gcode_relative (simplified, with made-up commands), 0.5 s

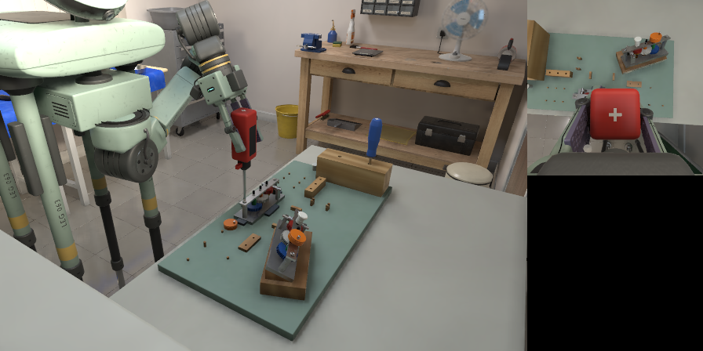R 514 86 1076, 42 3 -91, 6 -100 0, 41. Base. Camera 941 -519 1384, -47 75 -47, 84 54 1

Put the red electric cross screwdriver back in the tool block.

G91 G1 X-0.3 Y0.1 Z13.1 A0.1 B0.0 C1.1 S28.7
